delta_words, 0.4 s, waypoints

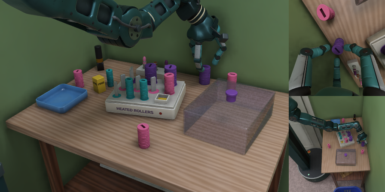R 171 435 981, 10 99 13, -99 11 -1, 44, tips 0 -30 153, 26 15 153, -26 15 152. Camera 1309, -3 49 87, 100 5 0

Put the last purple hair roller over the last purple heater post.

R down 21 away 1 tipaway 0 close 1i500500500m500500500
